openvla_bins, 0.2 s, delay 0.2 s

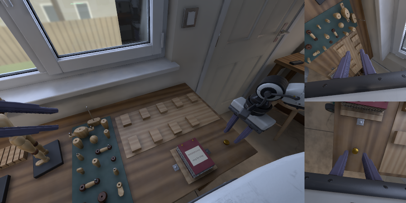R 346 145 552, -1 71 70, -41 -64 65, 44. L -248 44 310, 25 13 96, -15 -97 17, 30. Base. Camera 569, 0 -71 -70

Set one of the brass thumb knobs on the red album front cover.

128 134 134 128 128 128 88 128 128 128 128 128 128 59 128 128 128
